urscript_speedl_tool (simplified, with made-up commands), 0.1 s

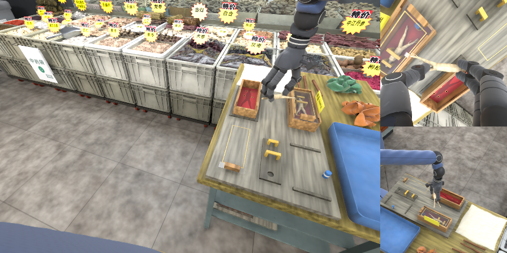R 347 383 591, -2 100 -3, -93 -3 -37, 61, tips 0 -43 176, 15 41 178, -15 41 178. Base. Camera 521, 0 69 72, 100 0 0

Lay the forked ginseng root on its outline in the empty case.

speedl(in_tool([-0.091, 0.028, -0.005, 0.02, 0.03, 1.48]), a=5)
rq_move(177)
set_thumb([0.000, 0.000, 0.000])
set_index([0.000, 0.000, 0.000])
set_middle([0.000, 0.000, 0.000])
set_base([0.000, 0.000, 0.00])
